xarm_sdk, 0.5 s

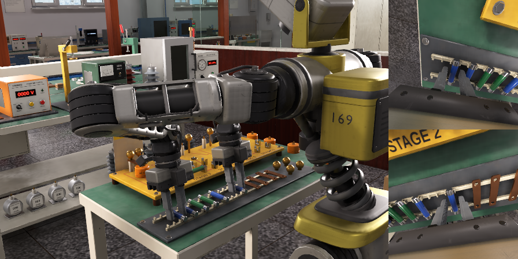R 265 36 21, -18 0 -98, 0 -100 0, 27. L 263 257 20, -17 0 -98, 1 -100 0, 27. Base. Camera -460 820 483, 73 -63 -27, -66 -75 -3
right.set_servo_cartesian([265.1, 35.7, 21.4, 179.9, 10.1, 0.2])
right.set_gripper_position(212)
left.set_servo_cartesian([262.9, 257.3, 20.2, 179.8, 10.1, 0.6])
left.set_gripper_position(212)
base.move(0.0, 0.0, 0.0)

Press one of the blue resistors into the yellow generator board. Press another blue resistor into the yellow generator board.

right.set_servo_cartesian([264.9, 35.8, 20.1, 179.9, 10.1, 0.2])
right.set_gripper_position(3)
left.set_servo_cartesian([262.5, 257.4, 19.2, 179.8, 10.0, 0.6])
left.set_gripper_position(3)
base.move(0.1, 0.0, 0.0)
